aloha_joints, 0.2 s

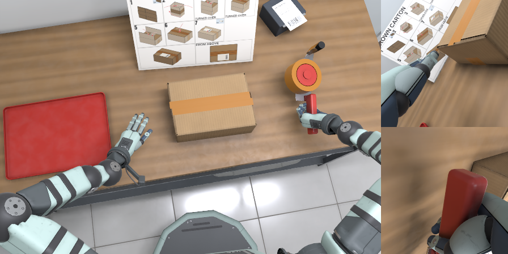R joints 123 44 -10 98 -31 -3 -158, 533 -377 81, 78 -22 -59, -4 92 -40, 2, tips 13 28 103, 17 42 104, 2 42 103, -10 48 99. L joints 130 43 13 128 -2 29 -61, 468 198 121, 15 -6 -99, -90 41 -16, 25, tips 46 -87 63, 22 -120 81, 3 -129 85, -14 -120 85. Torso joints 781. Base. Camera 213 64 1222, 25 -3 -97, -11 -99 1
[2.275, 0.755, 0.230, 2.232, -0.033, 0.506, -1.071, 0.31, 0.046, -0.087, 0.063, 0.022, -0.120, 0.081, 0.003, -0.129, 0.085, -0.014, -0.120, 0.085, 2.148, 0.761, -0.176, 1.711, -0.534, -0.054, -2.760, 0.02, 0.013, 0.028, 0.103, 0.017, 0.042, 0.104, 0.002, 0.042, 0.103, -0.010, 0.048, 0.099, 0.781, 0.000, 0.000, 0.000]

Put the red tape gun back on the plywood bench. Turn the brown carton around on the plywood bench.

[2.269, 0.757, 0.229, 2.231, -0.037, 0.507, -1.077, 0.31, 0.046, -0.087, 0.063, 0.022, -0.120, 0.082, 0.003, -0.129, 0.085, -0.015, -0.121, 0.082, 1.929, 0.836, -0.063, 1.606, -0.649, -0.016, -2.865, 0.00, 0.009, 0.049, 0.094, 0.016, 0.036, 0.102, 0.004, 0.033, 0.097, -0.009, 0.038, 0.095, 0.782, 0.000, 0.000, 0.000]
